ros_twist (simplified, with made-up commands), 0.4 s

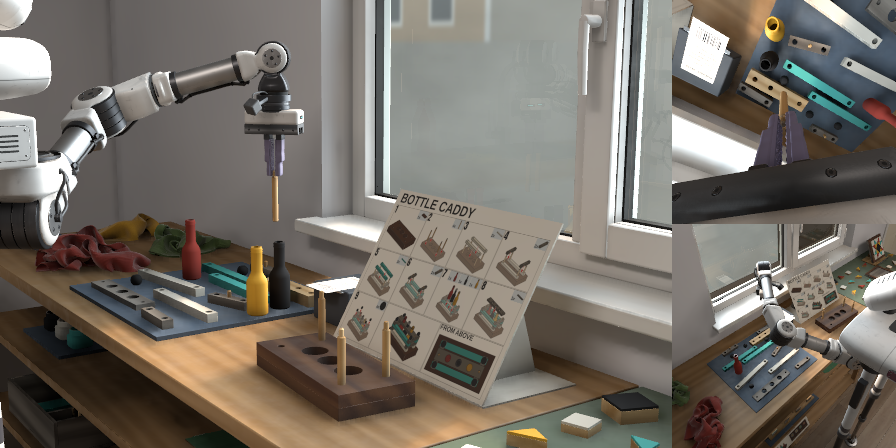R 767 64 281, 0 1 -100, -68 73 0, 7. Base. Camera -245 -1674 538, 55 82 -18, 83 -56 0

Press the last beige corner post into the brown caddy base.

twist: {linear: {x: -0.108, y: -0.189, z: 0.043}, angular: {x: -0.01, y: 0.01, z: -0.03}}
gripper: {position: 0.000}
cmd_vel: {linear: {x: 0.000, y: 0.000}, angular: {z: 0.000}}
